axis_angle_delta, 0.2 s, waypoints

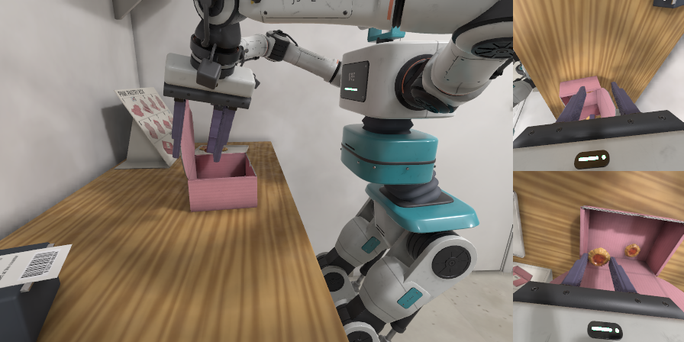R 535 8 113, 23 2 -97, -11 99 -1, 52. L 522 293 166, 27 -42 -86, 96 23 18, 62. Base. Camera 422 812 290, -2 -95 -30, -100 2 -1

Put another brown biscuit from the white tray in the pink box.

right position: 1.0 2.1 -3.7; rotation: 0.27 -0.35 0.89 1.1; gripper: 5.0
left position: 0.0 0.0 0.0; rotation: -0.91 0.15 -0.40 0.1
